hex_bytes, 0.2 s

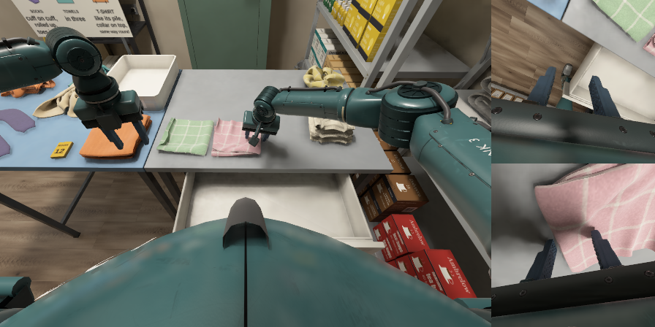R 37 509 512, -11 94 33, -99 -14 7, 52. L -280 357 343, 0 100 0, 97 0 26, 50. Base. Head 0 53. Camera 1348, 0 79 61, 100 0 0

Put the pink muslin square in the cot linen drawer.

8008008008008008009808008008008008008008AD800800800800800
